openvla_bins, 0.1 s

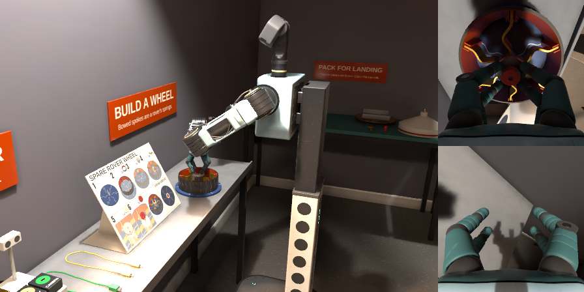R -50 -42 2104, -60 60 52, -14 -73 67, 69, tips 19 -43 131, 19 43 131, -19 43 131, -19 -43 131. L -98 112 1852, -3 95 30, 94 12 -32, 27, tips 19 22 131, 19 -22 131, -19 -22 131, -19 22 131. Base. Camera 762, 2 -95 -30

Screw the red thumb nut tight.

128 128 128 128 128 128 159 128 128 128 128 128 128 128 128 128 128 128 128 128 127 128 128 87 115 63 128 128 128 128 128 128 128 128 128 128 128 128 128 128 128
